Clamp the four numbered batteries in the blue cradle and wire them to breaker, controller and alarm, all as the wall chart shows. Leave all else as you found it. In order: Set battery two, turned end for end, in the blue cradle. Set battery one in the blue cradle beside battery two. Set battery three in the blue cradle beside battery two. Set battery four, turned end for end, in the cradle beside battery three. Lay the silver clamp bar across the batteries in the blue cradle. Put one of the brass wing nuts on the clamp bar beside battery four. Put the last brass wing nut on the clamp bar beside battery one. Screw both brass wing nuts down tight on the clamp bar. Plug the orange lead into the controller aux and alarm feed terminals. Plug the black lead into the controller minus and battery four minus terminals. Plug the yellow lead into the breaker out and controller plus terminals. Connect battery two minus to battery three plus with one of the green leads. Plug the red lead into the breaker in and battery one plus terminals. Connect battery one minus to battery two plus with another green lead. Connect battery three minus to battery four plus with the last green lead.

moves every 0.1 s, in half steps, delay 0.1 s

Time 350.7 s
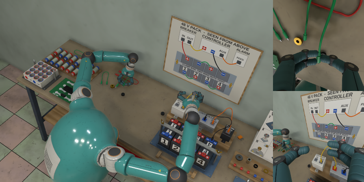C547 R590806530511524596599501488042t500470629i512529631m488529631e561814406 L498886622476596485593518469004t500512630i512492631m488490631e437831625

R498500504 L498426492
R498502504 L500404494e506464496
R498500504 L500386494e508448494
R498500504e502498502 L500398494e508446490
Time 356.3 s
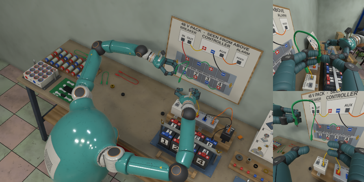C547 R587807536512524596599500488042t500470629i512529631m488529631e563813411 L571791557586523454453500412004t500512630i512492631m488490632e457800614

hold
hold
hold
hold
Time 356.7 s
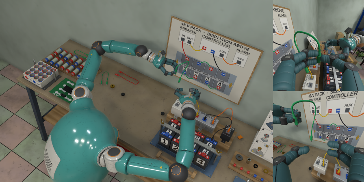C547 R587807536512524596599500488042t500470629i512529631m488529631e563813411 L571791557586523454453500412004t500512630i512492631m488490632e457800614

hold
hold
hold
hold
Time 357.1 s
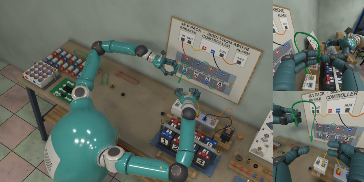C547 R587807536512524596599500488042t500470629i512529631m488529631e563813411 L571791557586523454453500412004t500512630i512492631m488490632e457800614

R491520528502504498500m500501500e500486514
R481542554506508498500
R475546562508506498500
R477544556506504500500
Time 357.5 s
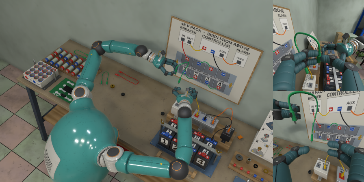C547 R585813544515521597599500484043t500470629i512529631m488529631e563810414 L571791557586523454453500412004t500512630i512492631m488490632e457800614

R479540550506504500500e525548544 Le498500500
R481538546506506498500e531582545
R489528534506506500500e523574538
R496510516e510538518
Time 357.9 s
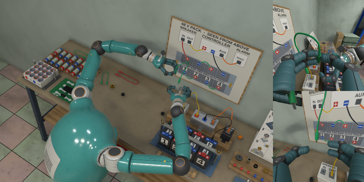C547 R580821555518517597598500481043t500470629i512529631m488530631e568819423 L571791557586523455453500412004t500512630i512492631m488490632e457800614

hold
hold
hold
hold
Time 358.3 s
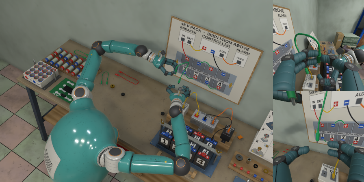C547 R580821556519516597598500481043t500470629i512529631m488530631e569824426 L571790557586523454453500412004t500512630i512492631m488490632e457800614

hold
R504490512492498506500t500506500i500495500m500495500
R506480524482498514500
R507474530480498518500i500495500m500495500
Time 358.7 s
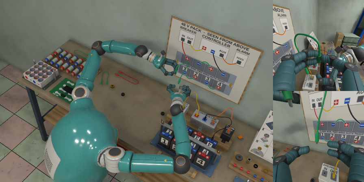C547 R580820557518520596598503481038t500472629i512527631m488528631e569821427 L572791557586523454453500412004t500512630i512492631m488490632e457800614

R507482530480498518500i500495500m500495500
R505488532484500514500t500502500i500495500m500495500
R503496534490500510500i500495500m500495500
R502500522t500503500i500495500m500495500
